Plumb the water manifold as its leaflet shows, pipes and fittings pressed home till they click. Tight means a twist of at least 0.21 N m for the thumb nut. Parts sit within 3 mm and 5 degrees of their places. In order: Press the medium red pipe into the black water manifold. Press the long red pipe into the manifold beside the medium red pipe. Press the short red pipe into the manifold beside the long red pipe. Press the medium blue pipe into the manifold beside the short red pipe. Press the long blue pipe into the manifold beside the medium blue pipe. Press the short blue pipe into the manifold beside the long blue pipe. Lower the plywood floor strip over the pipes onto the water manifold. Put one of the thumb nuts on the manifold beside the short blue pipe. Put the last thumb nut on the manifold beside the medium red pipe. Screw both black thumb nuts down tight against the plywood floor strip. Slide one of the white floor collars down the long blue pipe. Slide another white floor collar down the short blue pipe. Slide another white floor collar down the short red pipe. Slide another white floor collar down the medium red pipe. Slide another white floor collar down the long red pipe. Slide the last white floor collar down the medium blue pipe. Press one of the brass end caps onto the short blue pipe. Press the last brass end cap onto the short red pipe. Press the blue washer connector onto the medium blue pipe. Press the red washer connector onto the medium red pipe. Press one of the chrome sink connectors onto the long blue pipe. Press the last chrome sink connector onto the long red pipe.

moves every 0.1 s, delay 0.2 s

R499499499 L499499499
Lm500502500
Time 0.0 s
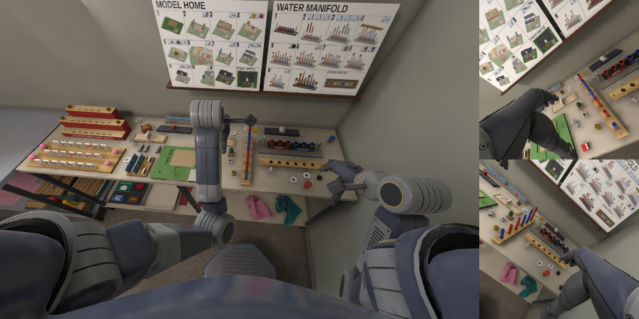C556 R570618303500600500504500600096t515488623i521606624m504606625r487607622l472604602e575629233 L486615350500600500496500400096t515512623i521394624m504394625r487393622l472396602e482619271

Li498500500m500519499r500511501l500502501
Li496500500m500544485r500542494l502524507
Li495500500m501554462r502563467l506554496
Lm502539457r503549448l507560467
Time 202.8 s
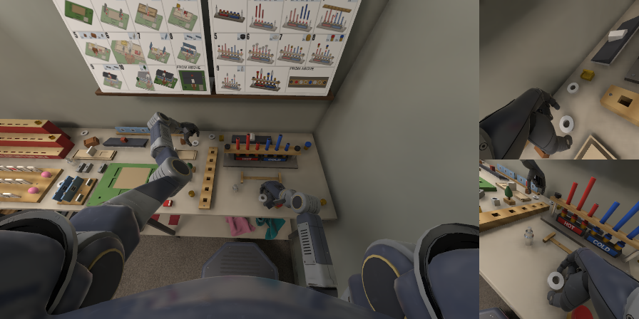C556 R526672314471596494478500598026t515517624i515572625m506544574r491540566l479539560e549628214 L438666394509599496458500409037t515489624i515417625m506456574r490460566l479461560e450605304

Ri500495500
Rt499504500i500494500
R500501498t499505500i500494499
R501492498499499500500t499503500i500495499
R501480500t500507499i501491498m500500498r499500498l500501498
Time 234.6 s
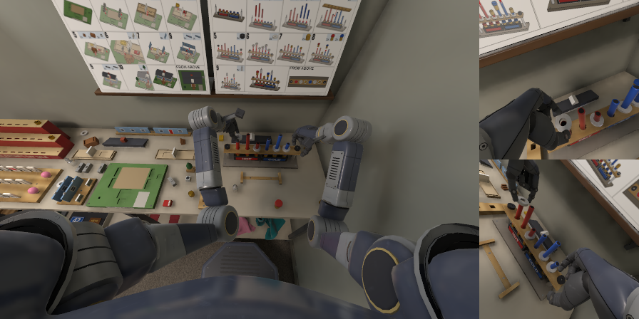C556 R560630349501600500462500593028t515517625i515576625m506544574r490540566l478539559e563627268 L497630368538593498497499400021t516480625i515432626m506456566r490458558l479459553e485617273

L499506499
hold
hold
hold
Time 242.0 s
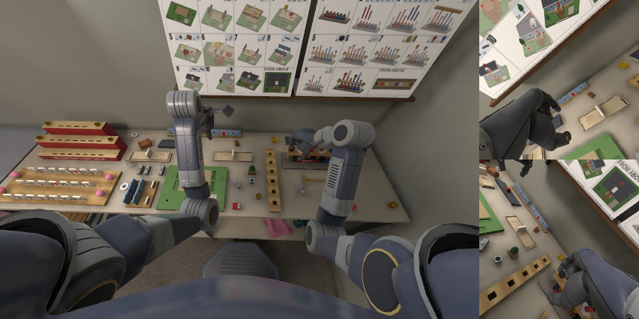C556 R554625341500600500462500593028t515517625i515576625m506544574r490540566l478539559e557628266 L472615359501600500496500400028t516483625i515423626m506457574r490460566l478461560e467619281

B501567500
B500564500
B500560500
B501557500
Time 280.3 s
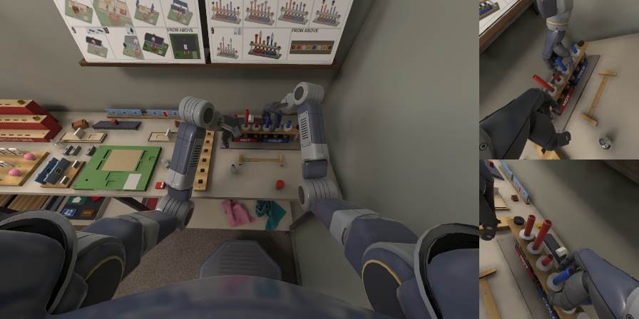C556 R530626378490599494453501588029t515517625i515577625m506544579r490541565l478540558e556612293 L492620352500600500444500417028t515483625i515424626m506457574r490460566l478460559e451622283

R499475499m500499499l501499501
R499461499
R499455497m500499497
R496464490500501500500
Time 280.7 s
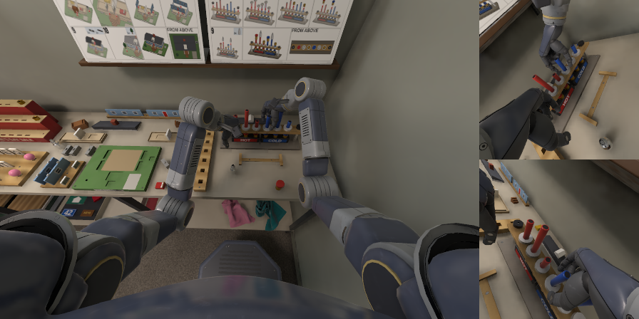C556 R530618378490599494453501588028t515517625i515577625m506544580r490541566l479539559e556608296 L492620352500600500444500417028t515483625i515424626m506457574r490460566l478460559e451622283

R492479482500503499500m500499498
R493497469500506498500m500500498
R496512457500509498500m500500498
R504520453500510499500
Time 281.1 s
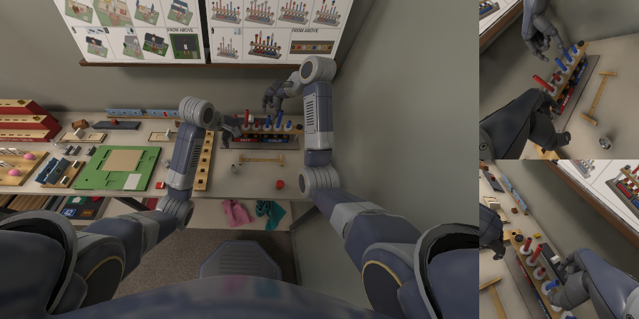C556 R528605372491599495456501590028t515517625i515576625m506543577r490541566l479539560e555609296 L492620352500600500444500417028t515483625i515424626m506457574r490460566l478460559e451622283

R514524455500510499500m500500499
R524526458500510498500m500501499
R530526461500510498500
R534524465499510498500m500500499
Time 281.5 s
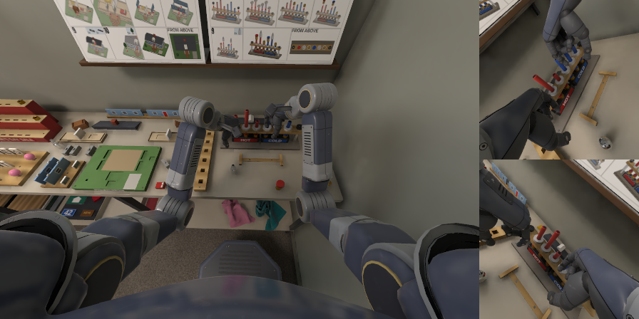C556 R531614353492600497470501595028t515517625i515576625m506543576r490541566l479539560e556623279 L492620352500600500444500417028t515483625i515424626m506457574r490460566l478460559e451622283

R538523468499511498500
R541522471500511497500
R543520473500510497500
R545518475500510498500
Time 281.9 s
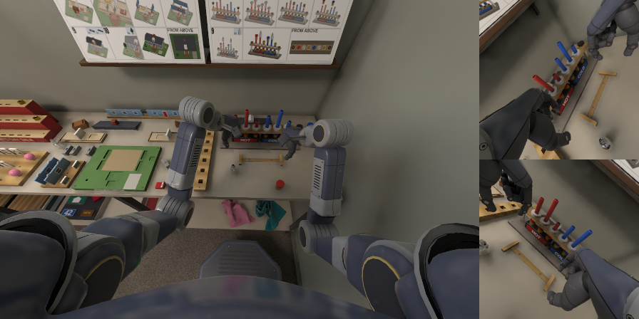C556 R547625338494600498487501599028t515517625i515576625m506543574r490541566l479539560e556631259 L492620352500600500444500417028t515483625i515424626m506457574r490460566l478460559e451622283

R546517477500510498500
R547517479500510498500
R547516481500510498500
R545514483500509498500
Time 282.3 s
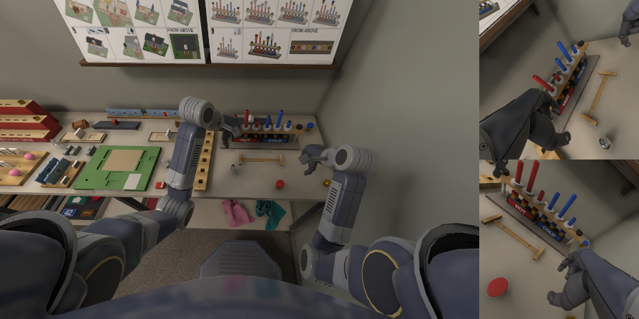C556 R567633328497600499502501600028t515517625i515576625m506543574r490541566l479539560e554633246 L492620352500600500444500417028t515483625i515424626m506457574r490460566l478460559e451622283

R540512486500508498500
R528509490500505498500
R516505495
R507502498
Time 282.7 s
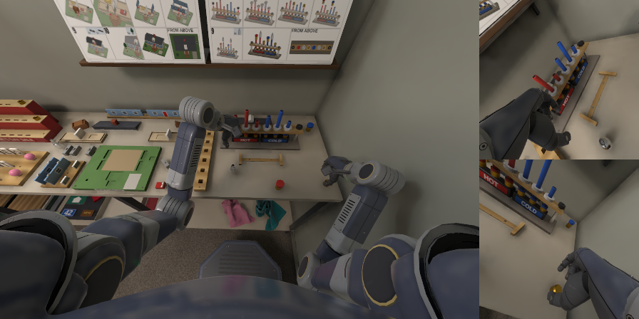C556 R586639321499600499515501599028t515517625i515576625m506543574r490541566l479539560e552633243 L492620352500600500444500417028t515483625i515424626m506457574r490460566l478460559e451622283

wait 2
R499499499
R499500499t500505500i500496500
R499506499i500495500
R499512499501501500500t500505500i500495500
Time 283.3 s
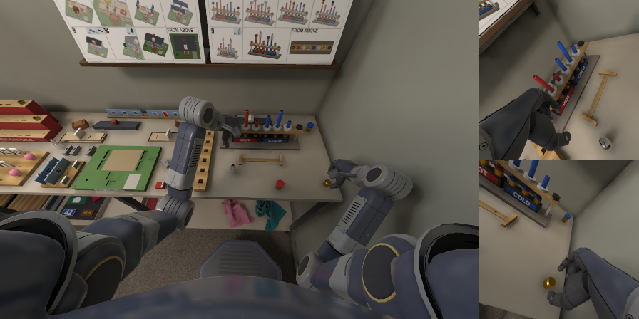C556 R589641320500600500516500599028t515517625i515576625m506543574r490541566l479539560e552633243 L492620352500600500444500417028t515483625i515424626m506457574r490460566l478460559e451622283

R499514499t500505500i500495500
R499512499t500505500i500495500
R499508499t500505500i500495500
Rt500505500i500495500
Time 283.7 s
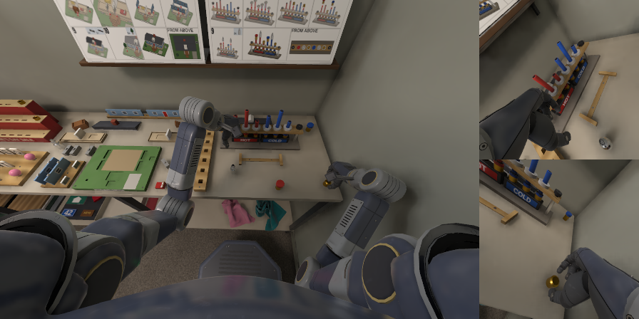C556 R589646320500600500516500599018t515524625i515570625m506543574r490541566l479539560e550633239 L492620352500600500444500417028t515483625i515424626m506457574r490460566l478460559e451622283

R500500499t500505500i500495500
R500500499t500505500i501494500
Rt500504499i501495499
Rt500510497i501490497m500500498r500500498l500500498
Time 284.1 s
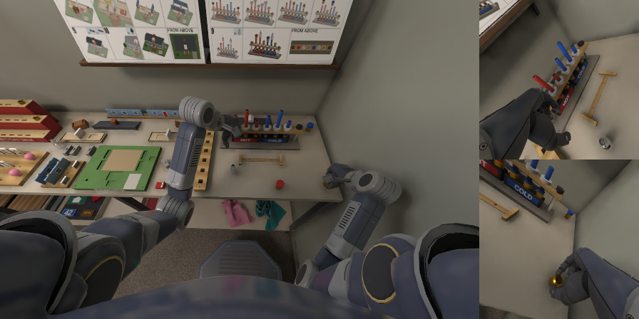C556 R589647320500600500516500599011t515529625i515565626m506543574r490541566l479539560e550633238 L492620352500600500444500417028t515483625i515424626m506457574r490460566l478460559e451622283

Rt501516494i502484494m500500497r500500497
Rt502517494i503484494m500500497l501500497
R499498500t502519494i503483494m500500497r500500497
R498490501t502518495m500500497r500500497l501501497
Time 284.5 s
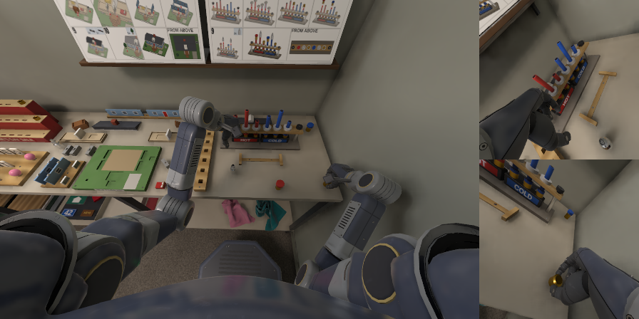C556 R589647320500600500516500599009t515530624i515563625m506543572r490541563l479539558e550633238 L492620352500600500444500417028t515483625i515424626m506457574r490460566l478460559e451622283

R496481504m500500497
R491473514m500500497r500500497l500500498
R484469524500499500500m500500497l500500498
R480468530m500500497r499501497l500500498
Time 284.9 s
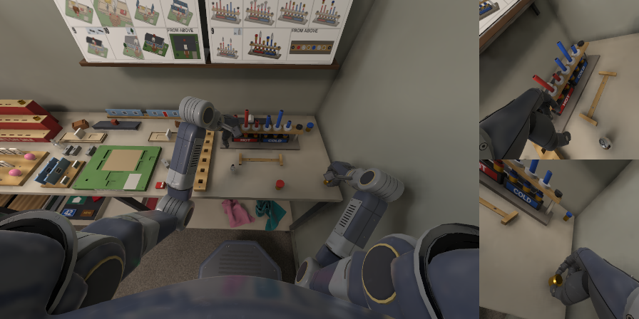C556 R588642322500600500517500599009t515530624i516563625m506543568r491540560l479540555e553633244 L492620352500600500444500417028t515483625i515424626m506457574r490460566l478460559e451622284

R478469533499499500500
R477470534m500501498l500501499
R477471535500499500500
R476473536501499500500m500501498r500501499l500501499
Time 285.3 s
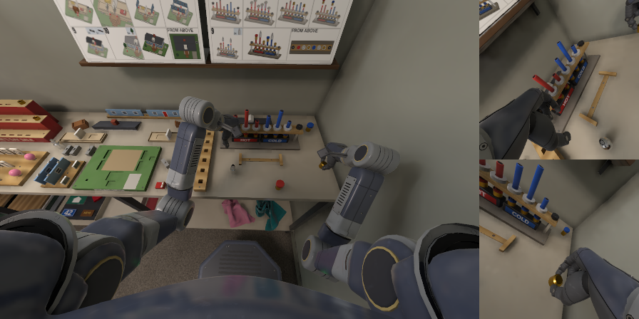C556 R579628336500600500515500599009t515530624i516563625m507543565r490541557l479540552e559630261 L492620352500600500444500417028t515483625i515424626m506457574r490460566l478460559e451622283

R475475536501499500500
R475477537
R474478538500499500500t503518495r500501499l500501499
R474481539
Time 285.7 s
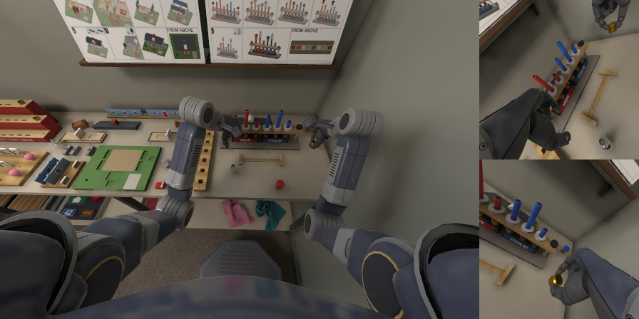C556 R569617353500600500514500599009t515530624i516563625m507545563r490542556l478541551e561622279 L492620352500600500444500417028t515483625i515424626m506457574r490460566l478460559e451622283

R474484538501499500500
R477490534
R481496529501499500500
R488502517
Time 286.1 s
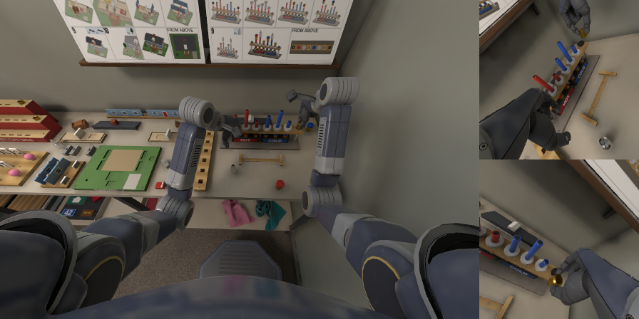C556 R557609370500600499513501599009t516530624i516563625m507545563r490543556l478542551e558613292 L492620352500600500444500417028t515483625i515424626m506457574r490460566l478460559e451622283

R495506506
R499505501
hold
hold
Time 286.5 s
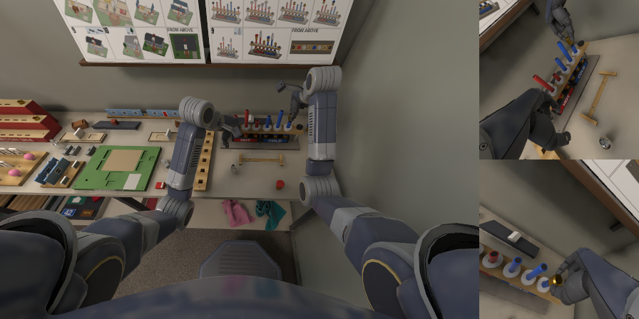C556 R553611377500600499512501599009t516530624i516563625m507545563r490543556l478542551e557611294 L492620352500600500444500417028t515483625i515424626m506457574r490460566l478460559e451622283

hold
R500502499501500501500
R500504499
R501506498
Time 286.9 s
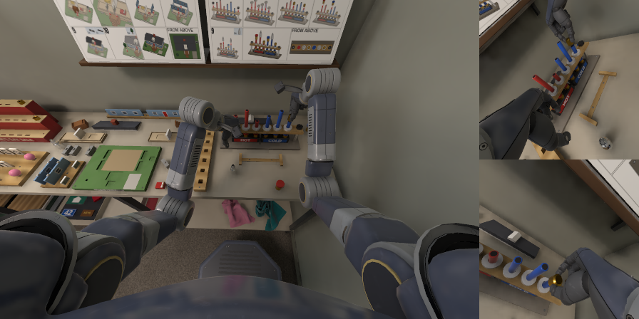C556 R553611377500600500512500599009t516530624i516563625m507545563r490543556l478542551e557612293 L492620352500600500444500417028t515483625i515424626m506457574r490460566l478460559e451622283

R500507498
R500507499
R499506499
R500504499
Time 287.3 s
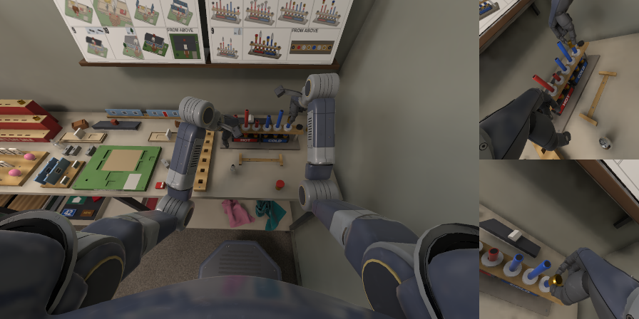C556 R553614377499600501512499599009t516530624i516563625m507545563r490543556l478542551e557613292 L492620352500600500444500417028t515483625i515424626m506457574r490460566l478460559e451622283

hold
R500499499
hold
Rt503522492i503480493
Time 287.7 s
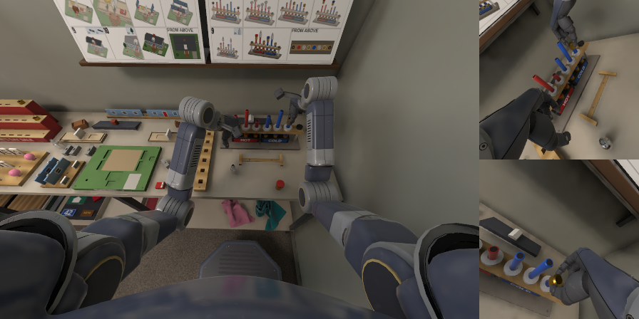C556 R553616377499600500512500599009t516530624i516563625m507545563r490543556l478542551e557614291 L492620352500600500444500417028t515483625i515424626m506457574r490460566l478460559e451622283

R499502499t504531487i505471488l500500501
R499506499t504532486i505470487
R500508499i506469486
R500508499l501500500
R500508499
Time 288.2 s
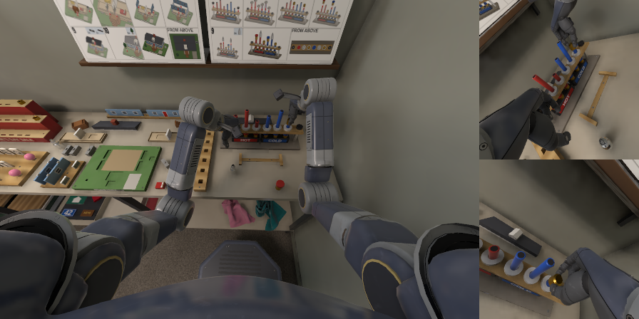C556 R553617377499600500512500599008t516531624i515564625m507545563r490543556l478542551e557614291 L492620352500600500444500417028t515483625i515424626m506457574r490460566l478460559e451622283

R500510499
R500510500
hold
R500505499
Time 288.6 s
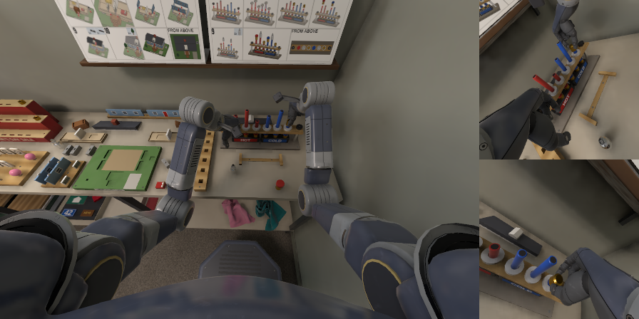C556 R553619378500600502512498599008t516531624i515563625m507545563r490543556l478542551e557615290 L492620352500600500444500417028t515483625i515424626m506457574r490460566l478460559e451622284

R500501499
R500498499
R500496499
hold
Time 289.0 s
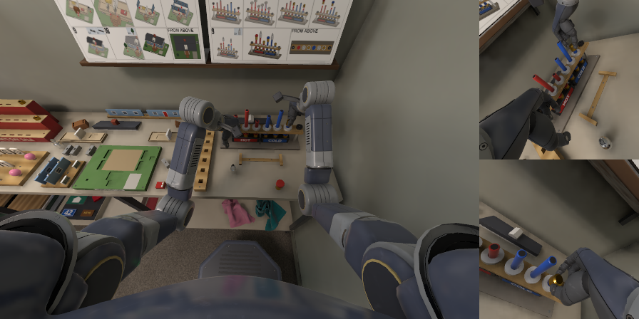C556 R553618377500600501512499599008t516531624i515563625m507545563r490543556l478542551e557615290 L492620352500600500444500417028t515483625i515424626m506457574r490460566l478460559e451622283

hold
hold
hold
R500499499t501517495i503484495
R500500499t500501500i500499500
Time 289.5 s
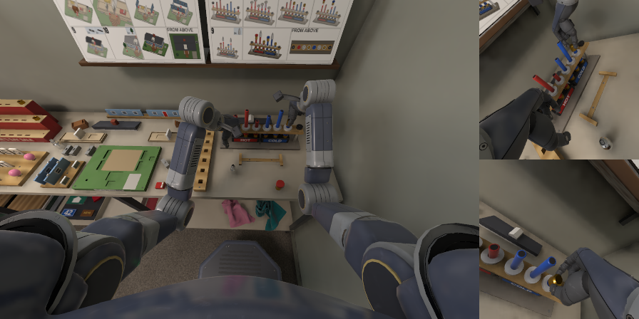C556 R553618377500600501512500599008t516530624i515563625m507545563r490543556l478542551e557615290 L492619352500600500444500417028t515483625i515424626m506457574r490460566l478460559e451622283

Rt500499500i500501500
R500501499t500498500i500502500 L500500499
Rt500497500i500503500
Rt500494500i500506500m500500502r500499502l500499501
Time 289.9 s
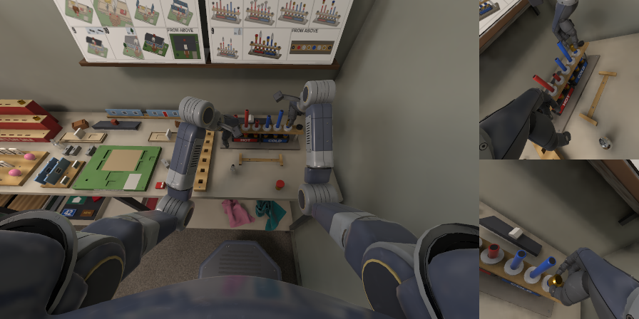C556 R553618377500600501512499599012t516528625i515565625m507545563r490543556l478542551e557615290 L492620352500600500444500417028t515483625i515424626m506457574r490460566l478460559e451622283

Ri500504500m500499506r500497503l501498505
Rt499498500m500500507r500498506l500499503
R499495499m500500506r500499504l501498503 L495501497
R499486499m500500506l501498503 L488505493
